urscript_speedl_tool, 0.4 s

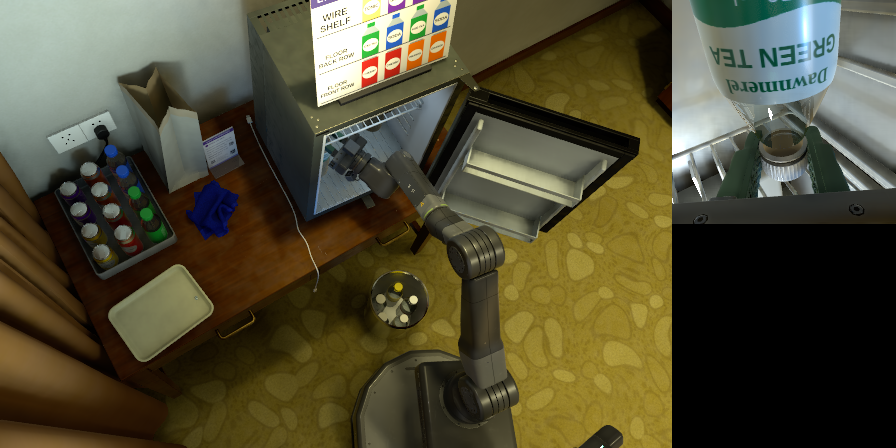R 71 1324 817, -82 -22 53, -54 0 -84, 32. Base. Camera 2343, 8 92 38, 100 -9 0

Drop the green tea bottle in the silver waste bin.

speedl(in_tool([-0.049, 0.119, -0.210, 0.00, 0.00, 0.00]), a=5)
rq_move(193)
set_base([0.000, 0.000, 0.000])
